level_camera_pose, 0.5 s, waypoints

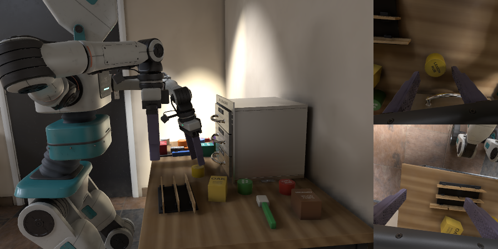R -95 208 722, 0 100 0, -10 0 100, 128. L 30 347 1025, 20 98 8, -33 -1 94, 71. Base. Camera 417, -1 20 98, 100 4 0
R476552430500600500490500600128 L507587506520598508467499594071 B500500500

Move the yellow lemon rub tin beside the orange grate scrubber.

L507594506520598507467500594071
